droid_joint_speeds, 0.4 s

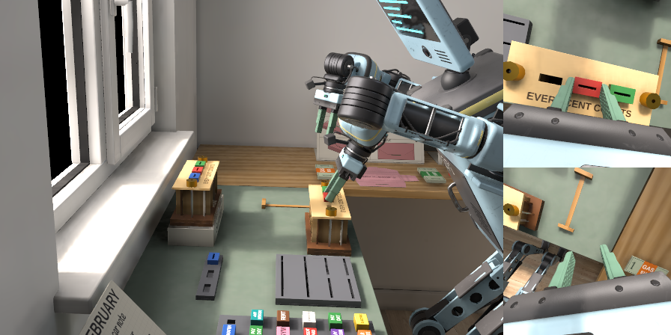R joints 124 76 -72 125 -80 95 15, 424 -337 222, 17 12 -98, 57 -82 0, 44. L joints 141 8 -108 121 -108 78 116, 427 -11 122, 47 -1 -88, -1 -100 0, 43. Torso joints 345. Base. Camera 573 1526 634, 4 -96 -28, -100 -5 2

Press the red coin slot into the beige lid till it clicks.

[0.00, 0.00, 0.00, -0.01, 0.00, 0.00, 0.00, 0.60, -0.04, -0.01, -0.03, -0.01, -0.05, -0.01, 0.02, 0.70, -0.001, 0.000, 0.000, 0.000]
